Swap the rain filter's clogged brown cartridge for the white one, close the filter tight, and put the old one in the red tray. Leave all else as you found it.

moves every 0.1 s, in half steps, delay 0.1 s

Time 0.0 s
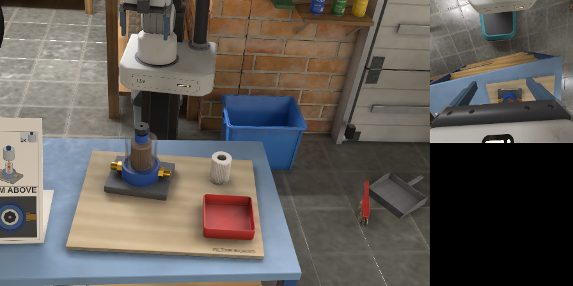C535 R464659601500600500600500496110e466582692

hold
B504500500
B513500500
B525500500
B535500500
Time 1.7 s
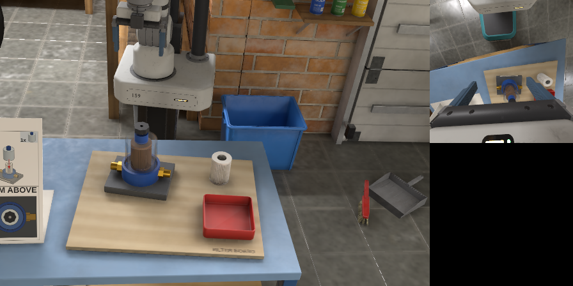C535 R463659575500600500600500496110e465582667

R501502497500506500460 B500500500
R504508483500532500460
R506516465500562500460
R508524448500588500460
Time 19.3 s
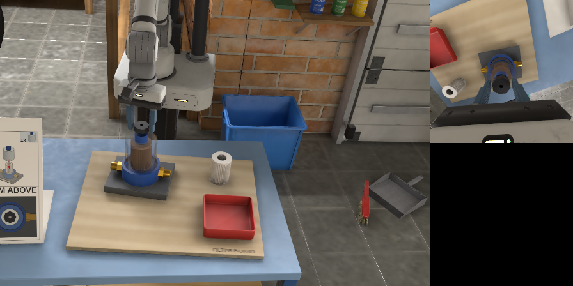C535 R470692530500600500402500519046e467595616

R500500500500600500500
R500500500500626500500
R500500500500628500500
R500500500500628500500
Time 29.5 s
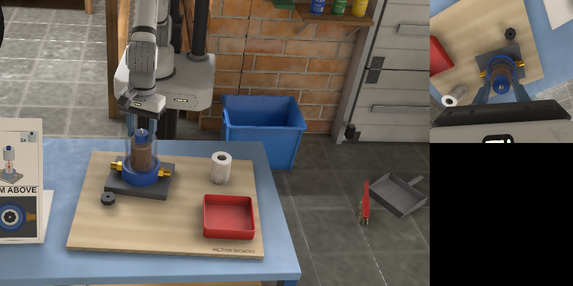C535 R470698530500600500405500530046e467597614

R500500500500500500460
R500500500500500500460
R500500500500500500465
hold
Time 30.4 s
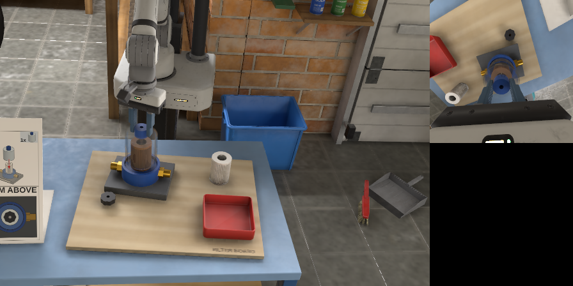C535 R470689530500600500405500530034e467594618

R500380500
R502390488
R502412469
R506446439
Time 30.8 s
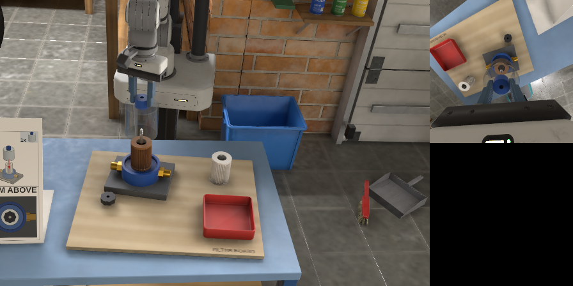C535 R470666529500600500405500530034e467593620

R508484409
R512524397
R510560402
R507584421
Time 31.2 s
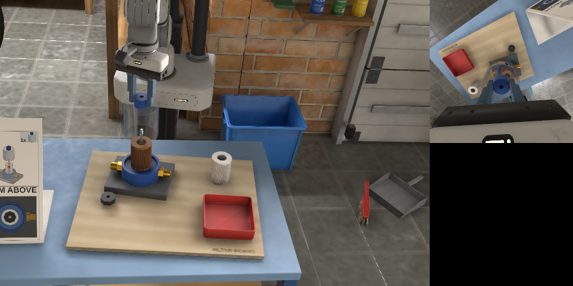C535 R472665511500600501405500530034e468605602

R507602440
R506612458
R503618472
R502618484
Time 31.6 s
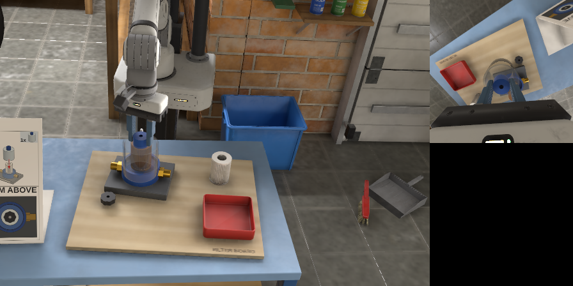C535 R473686500500600500405500530034e469616591

R500616491
R501600497
R500574500
R501544502
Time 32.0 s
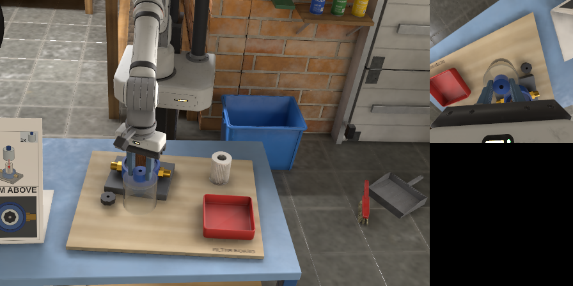C535 R473708498500600500405500530034e469622587

R500520500
R500508500500500500515
hold
hold
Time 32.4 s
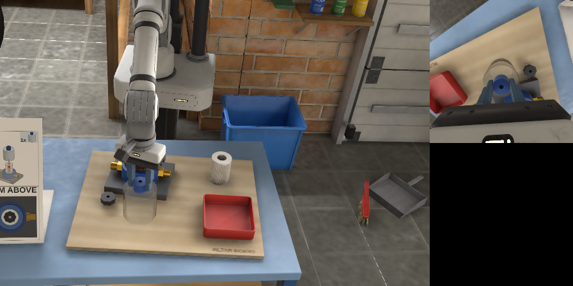C535 R473712498500600500405500530035e469623586

hold
hold
hold
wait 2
R501478502
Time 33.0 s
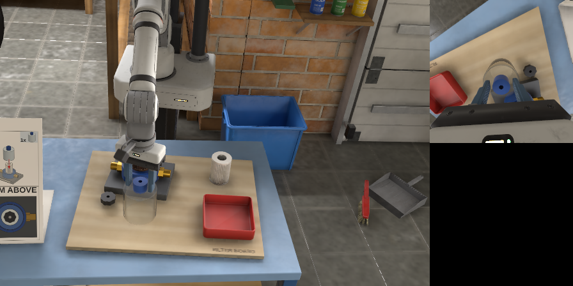C535 R473712498500600500405500530049e469623586

R501454502
R499424507
R498408516500500500520
R496402532
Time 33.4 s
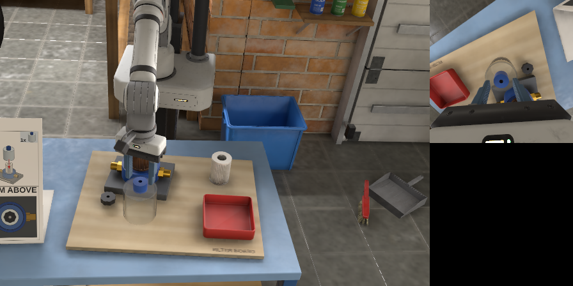C535 R473702499500600500405500530049e469617590

R495414553
R492440578
R491466594
R490494602
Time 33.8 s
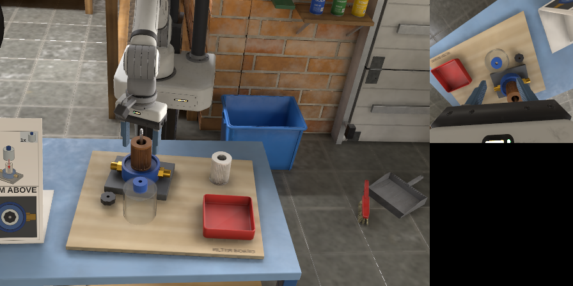C535 R472687511500600500405500530069e468604604

R490518598
R492548578
R495568553
R498582525
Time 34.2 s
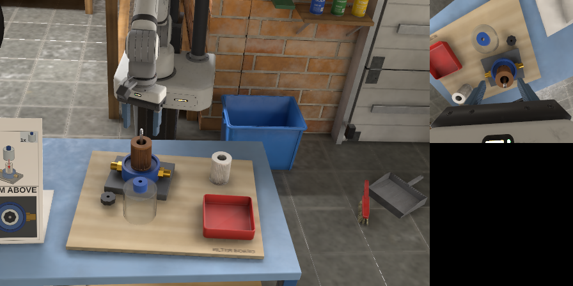C535 R470692528500600499405500530069e467596614

R500584509
R500568500
R500546500
R500520500
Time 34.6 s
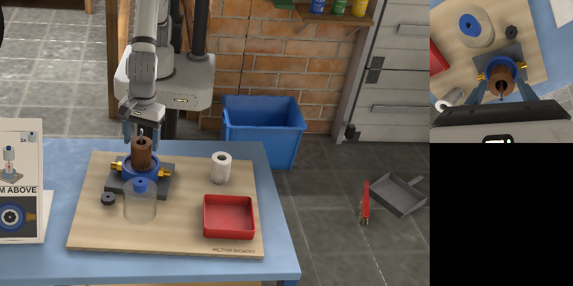C535 R470707530500600500405500530069e467600609

hold
hold
hold
R498500501500500500460
R498500501500500500460
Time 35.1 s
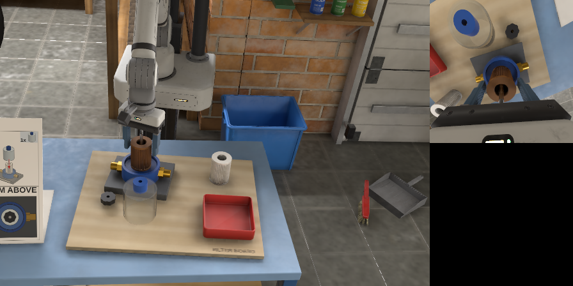C535 R470709530500600500405500530069e467600609

R500500500500500500460
R500498500500500500460
R500498500500500500460
R500498500500500500490
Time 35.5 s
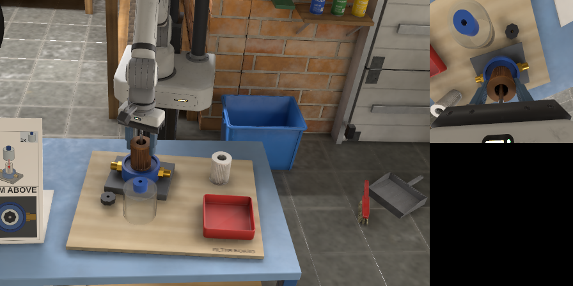C535 R470709530500600500405500530054e467600609

R500488500500500500490
R500466500500500500490
R500436500
R500408500
R500392500
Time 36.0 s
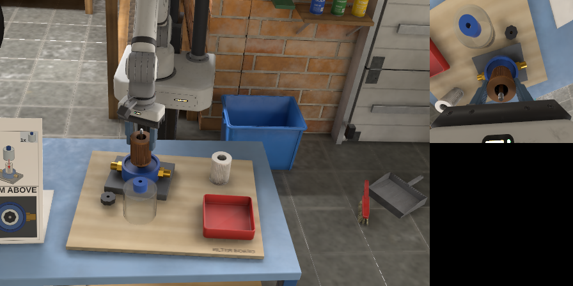C535 R470700530500600500405500530054e467597614

R500386500
R506390498
R512396493
R531412482
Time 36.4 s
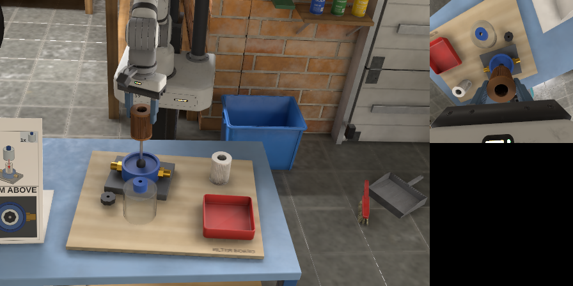C535 R471675530500600500405500530054e467593620

R557436466
R580462452
R593484444
R598498444
